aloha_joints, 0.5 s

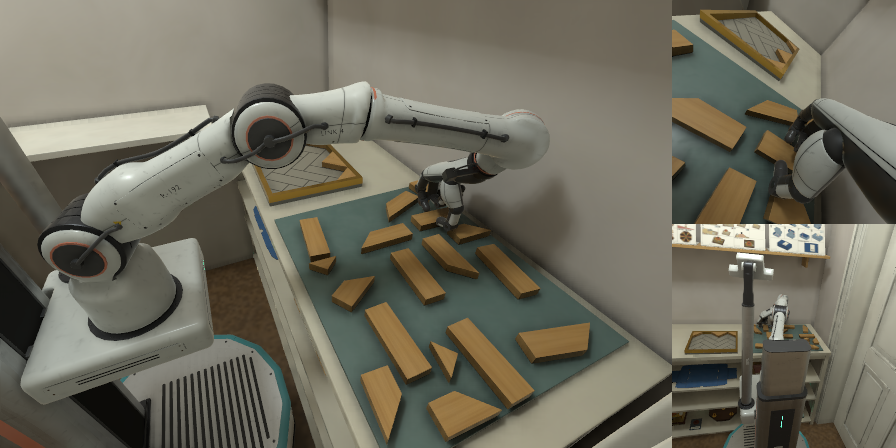R joints 15 55 47 3 106 -140, 746 -52 860, 0 0 -100, 6 100 0, 21, tips 24 37 154, 24 97 156, 9 62 105, -14 57 93, -30 55 84. Torso joints 404. Base. Camera 274 -530 1326, 31 73 -61, 92 -40 0
[0.261, 0.955, 0.819, 0.048, 1.845, -2.440, 0.16, 0.024, 0.037, 0.154, 0.024, 0.097, 0.156, 0.009, 0.062, 0.105, -0.014, 0.057, 0.093, -0.030, 0.055, 0.084, 0.404, 0.000, 0.000, 0.000]

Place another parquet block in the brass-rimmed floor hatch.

[0.261, 0.947, 0.793, 0.029, 1.883, -2.439, 0.04, 0.024, 0.041, 0.153, 0.024, 0.092, 0.155, 0.009, 0.062, 0.100, -0.014, 0.058, 0.089, -0.030, 0.057, 0.080, 0.404, 0.000, 0.000, 0.000]
